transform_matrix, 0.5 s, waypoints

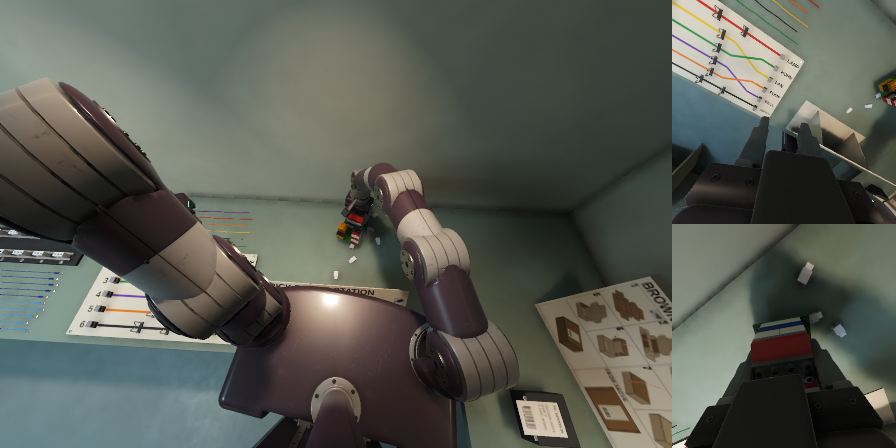R 529 37 99, 0 0 -100, -24 -97 0, 67. L 201 418 403, 0 0 -100, 49 -87 0, 42. Base. Head 12 60. Camera 8 16 926, 49 10 -87, 21 -98 0
right matrix: 0.970 -0.242 0.003 0.529 -0.242 -0.970 -0.002 0.037 0.003 0.001 -1.000 0.099; gripper: 0.067
left matrix: 0.870 0.493 0.000 0.201 0.493 -0.870 -0.002 0.418 -0.001 0.002 -1.000 0.403; gripper: 0.042
base: 0.000 0.000 0.000
head: 0.208 1.047

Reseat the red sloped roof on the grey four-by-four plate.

right matrix: 0.937 0.348 0.004 0.558 0.348 -0.937 -0.006 -0.018 0.002 0.007 -1.000 0.102; gripper: 0.057
left matrix: 0.870 0.493 0.000 0.200 0.493 -0.870 -0.002 0.418 -0.001 0.002 -1.000 0.403
